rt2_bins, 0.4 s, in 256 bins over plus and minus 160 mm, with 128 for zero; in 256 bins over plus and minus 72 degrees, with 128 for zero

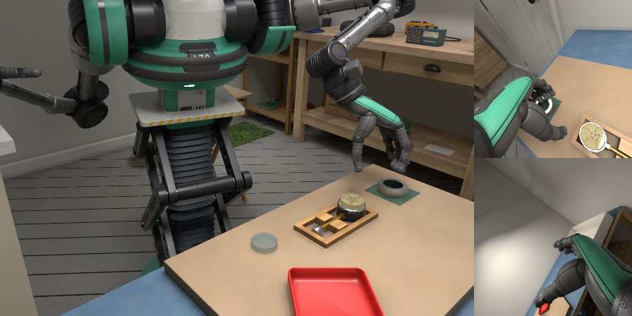R 317 -386 1099, 70 71 11, 71 -70 4, 96, tips 15 -12 123, 21 106 124, 4 106 125, -13 107 122, -28 104 102. L 501 226 924, 28 -12 -95, -35 -94 1, 65, tips 15 -7 124, 21 -87 125, 4 -87 125, -12 -87 122, -27 -89 109. Base. Camera 1026 -291 1248, -84 36 -41, 39 92 1

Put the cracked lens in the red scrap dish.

0 128 128 128 128 128 128 0 128 128 128 128 128 128 128 128 128 128 128 128 128 128 128 139 85 124 118 104 109 85 128 128 128 128 128 128 128 128 128 128 128 128 128 128 128 128 128 128
